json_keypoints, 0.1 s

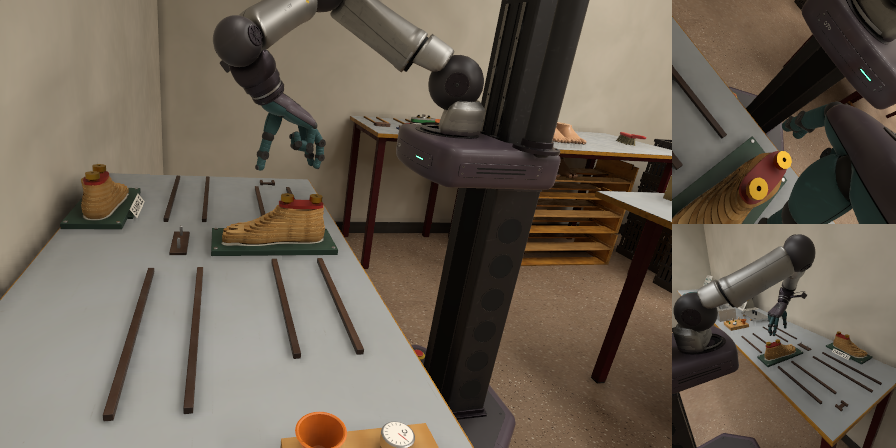R 427 89 166, 0 0 -100, -93 -36 0, 96, tips 15 -11 123, 24 105 125, 6 106 126, -10 41 65, -22 40 58. Base. Camera 561 948 378, -25 -90 -35, -97 23 10
{"arm": {"points": [427.1, 89.2, 285.6, 481.1, 109.5, 165.4, 372.6, 68.3, 165.8], "thumb": [15.2, -11.0, 123.2], "index": [23.8, 104.6, 124.7], "middle": [6.4, 105.9, 125.7], "ring": [-9.7, 41.1, 64.5], "little": [-21.7, 39.8, 58.4]}, "base": [0.0, 0.0, 0.000]}

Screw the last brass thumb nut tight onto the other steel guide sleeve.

{"arm": {"points": [426.5, 59.3, 332.1, 480.1, 79.5, 211.7, 371.7, 38.3, 212.4], "thumb": [15.4, -12.2, 122.8], "index": [24.0, 105.8, 123.9], "middle": [6.3, 106.7, 125.7], "ring": [-9.7, 40.3, 65.0], "little": [-20.8, 39.9, 59.0]}}
